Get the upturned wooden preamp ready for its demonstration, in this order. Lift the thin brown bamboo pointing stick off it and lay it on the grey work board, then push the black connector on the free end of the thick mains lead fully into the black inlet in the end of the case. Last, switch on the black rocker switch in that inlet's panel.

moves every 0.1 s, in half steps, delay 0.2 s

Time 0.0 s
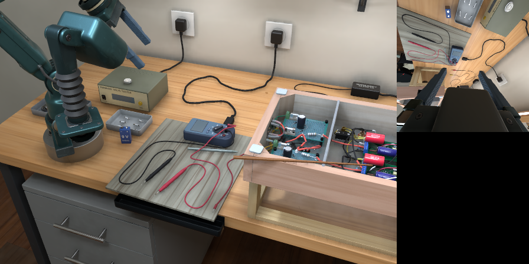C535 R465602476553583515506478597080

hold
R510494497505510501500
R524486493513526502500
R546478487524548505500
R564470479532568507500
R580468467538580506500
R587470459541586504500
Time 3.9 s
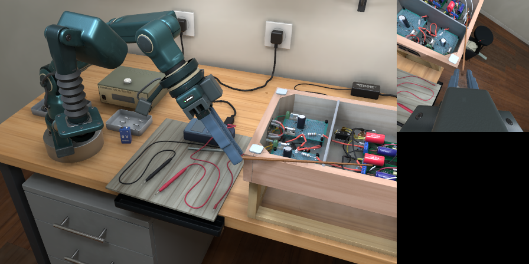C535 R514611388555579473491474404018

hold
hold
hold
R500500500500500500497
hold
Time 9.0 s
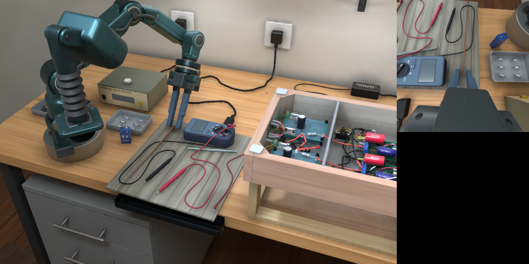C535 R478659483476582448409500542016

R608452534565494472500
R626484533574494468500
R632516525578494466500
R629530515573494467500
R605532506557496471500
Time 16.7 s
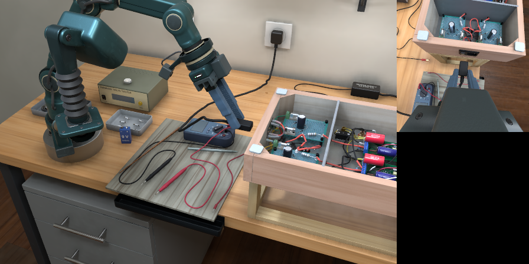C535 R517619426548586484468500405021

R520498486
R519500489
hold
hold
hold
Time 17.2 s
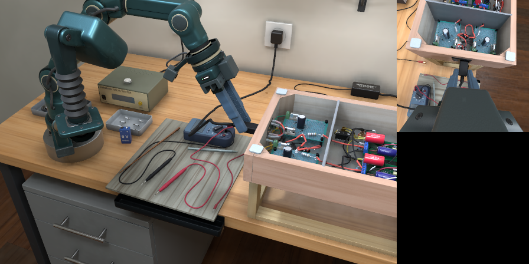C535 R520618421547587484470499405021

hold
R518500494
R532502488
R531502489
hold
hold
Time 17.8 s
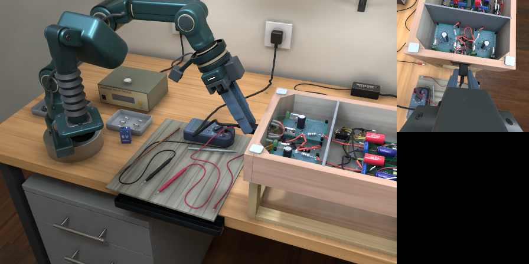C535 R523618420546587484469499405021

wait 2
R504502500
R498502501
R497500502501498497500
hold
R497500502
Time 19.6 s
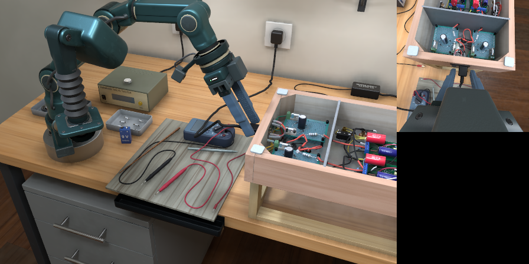C535 R524617420547587483467500406035

R508498498
hold
hold
hold
R485494506
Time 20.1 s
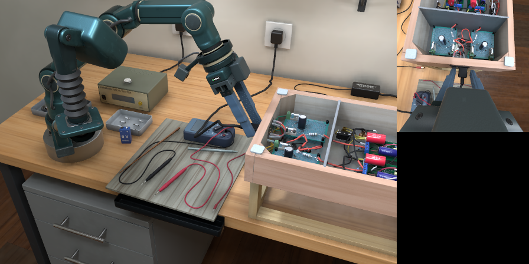C535 R525618419545587482464499407035

R466484513499500498540
R440466524499500498540
R427450529500500500540
R420440533
R421440532
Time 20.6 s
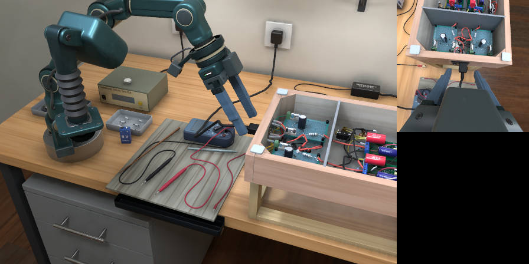C535 R520615421547586482464500407071

R436450526
R453464518
R473480509
R487490505
hold
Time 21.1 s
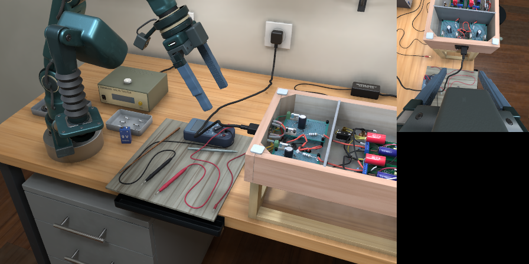C535 R505603427547586482464500407080

hold
hold
hold
hold
hold
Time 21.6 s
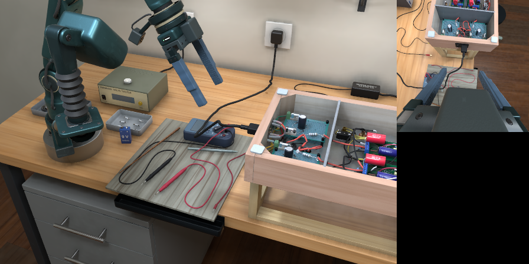C535 R503602428546587482464500407080

hold
hold
hold
hold
hold
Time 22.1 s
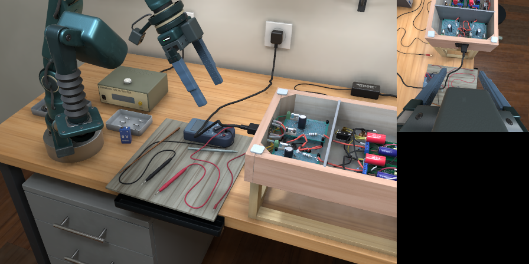C535 R503602428546587482464500407080

done
